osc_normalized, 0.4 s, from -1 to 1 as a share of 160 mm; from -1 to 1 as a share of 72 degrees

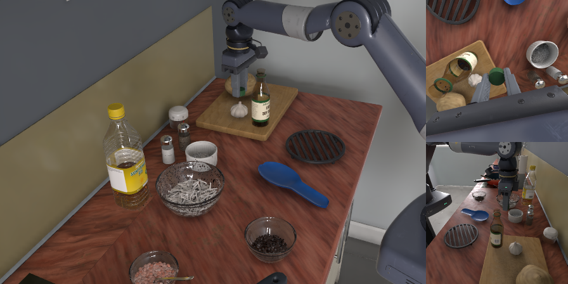R 691 10 176, 0 1 -100, -21 98 1, 29. Camera -86 838 757, 61 -56 -55, -70 -71 -5

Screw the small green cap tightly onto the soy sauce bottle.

[-0.003, -0.100, 0.335, 0.002, 0.000, 0.645, 1.00]
